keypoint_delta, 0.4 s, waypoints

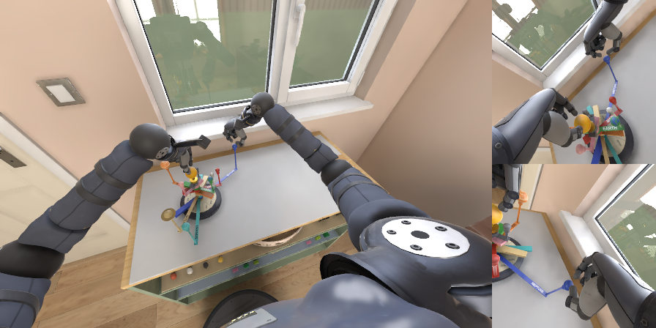R -47 429 533, -2 100 2, -82 -2 57, 5, tips 17 32 107, 18 62 108, 6 44 74, -10 40 66, -21 39 59. L -190 402 375, 0 100 2, 11 2 -99, 12, tips 14 -28 124, 16 -66 126, 6 -44 74, -10 -40 66, -21 -39 59. Base. Head -26 46. Camera 624, 0 72 70, 100 0 0

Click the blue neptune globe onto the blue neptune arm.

R523471489519501486481500515t498482504i497521505m500500500r500500500l500500500 L500500500500500504501500495t500500500i500501499m500499499r500500500l500500500 E499500
